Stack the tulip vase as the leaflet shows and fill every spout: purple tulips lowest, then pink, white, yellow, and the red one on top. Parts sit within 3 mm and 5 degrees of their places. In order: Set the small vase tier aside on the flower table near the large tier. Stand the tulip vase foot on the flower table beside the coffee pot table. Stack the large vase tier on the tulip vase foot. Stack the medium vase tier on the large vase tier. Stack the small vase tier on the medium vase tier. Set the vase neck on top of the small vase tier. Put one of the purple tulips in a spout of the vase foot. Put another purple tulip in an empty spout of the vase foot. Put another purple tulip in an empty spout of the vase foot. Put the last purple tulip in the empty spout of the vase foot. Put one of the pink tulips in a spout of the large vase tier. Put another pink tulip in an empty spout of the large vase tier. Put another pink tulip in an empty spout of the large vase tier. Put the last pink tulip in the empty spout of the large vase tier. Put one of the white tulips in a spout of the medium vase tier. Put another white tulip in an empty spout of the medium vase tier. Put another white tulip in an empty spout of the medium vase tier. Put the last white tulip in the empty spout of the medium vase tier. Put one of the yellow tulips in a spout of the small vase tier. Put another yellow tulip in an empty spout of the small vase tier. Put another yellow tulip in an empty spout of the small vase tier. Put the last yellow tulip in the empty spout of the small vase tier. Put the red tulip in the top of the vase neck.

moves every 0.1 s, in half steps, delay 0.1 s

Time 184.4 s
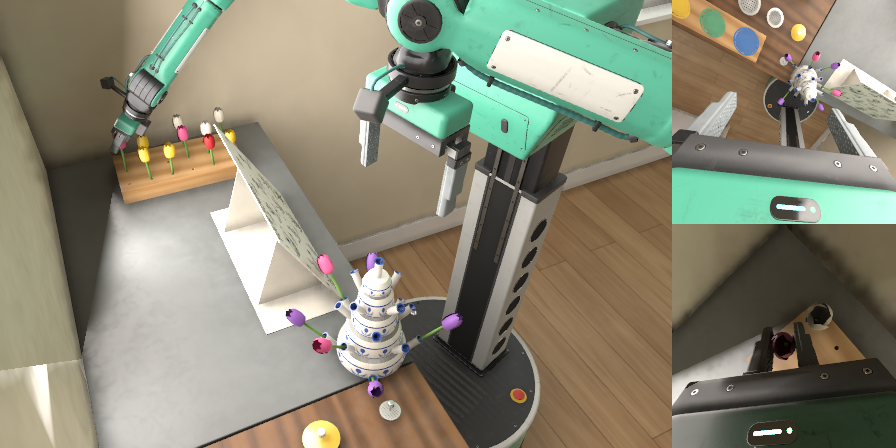C543 R361736568445583503512505599024e453628598 L522616385500600500432500574110e610583359

R513424480502496499500
R522424458505490497500
R532430434509486496500
R541440421514482495500
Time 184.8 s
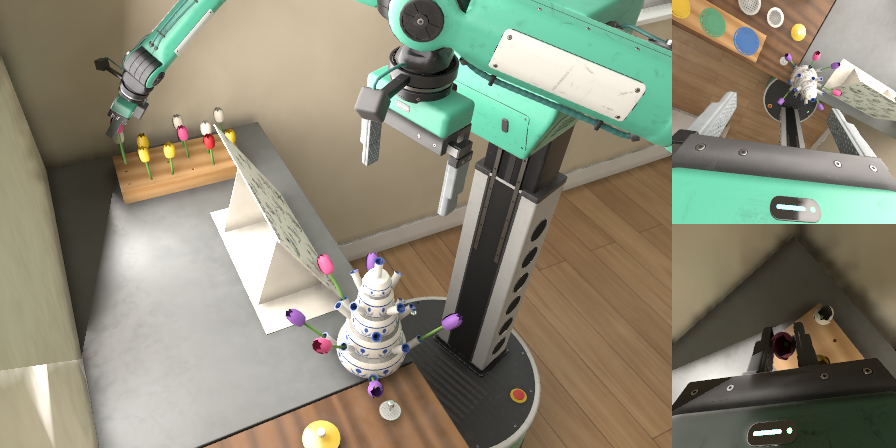C543 R364721562446584503508502600024e458623605 L522616385500600500432500574110e610583359

R549446415514478495500
R553450414514478495500
R558452417514478493500e487488487
R562454420514476493500e485488484
